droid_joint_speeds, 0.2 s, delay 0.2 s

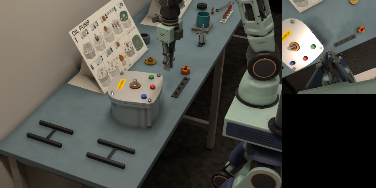R joints -15 14 -32 124 11 45 -13, 396 -92 180, 0 0 -100, -19 -98 0, 12. Torso joints 387. Base. Camera -125 1283 1101, 34 -73 -59, -91 -42 -1

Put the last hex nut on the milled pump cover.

[0.09, 0.03, 0.42, -0.26, -0.12, 0.19, -1.48, 0.95, 0.000, 0.000, 0.000, 0.00]
